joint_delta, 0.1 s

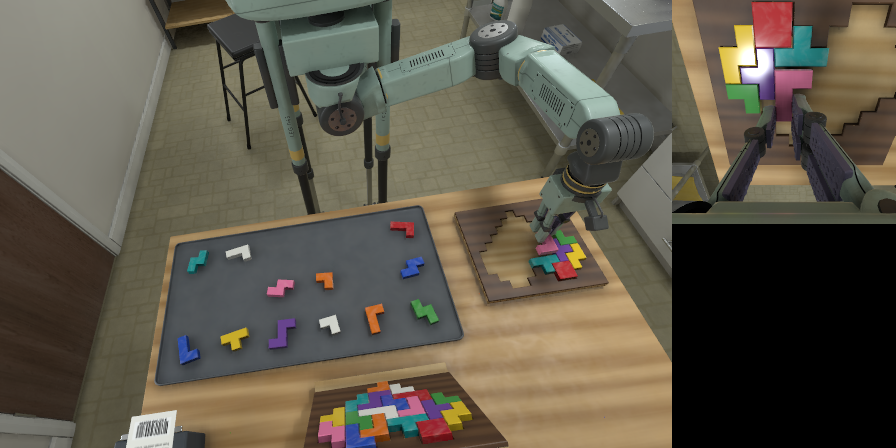R joints -92 104 81 92 76 98 -1, 607 369 54, 0 0 -100, -2 -100 0, 16. Torso joints 589. Base. Camera 942 -56 704, -56 0 -83, 14 98 -10

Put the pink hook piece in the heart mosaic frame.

R500496504502505496502493 B500500500
